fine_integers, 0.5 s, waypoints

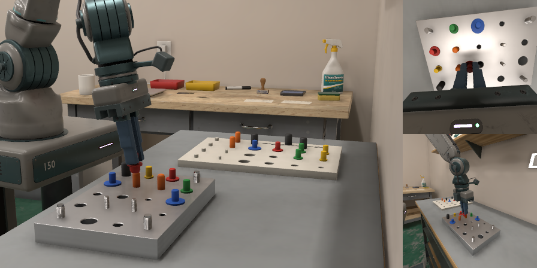R 470 -186 95, 18 3 -98, 15 -99 0, 10. Camera 941 -878 315, -44 87 -22, 89 45 0
47008,-18630,9489,-31044,-2331,-2821,1030

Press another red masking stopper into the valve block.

46134,-21205,8586,-31079,-2333,-2796,30
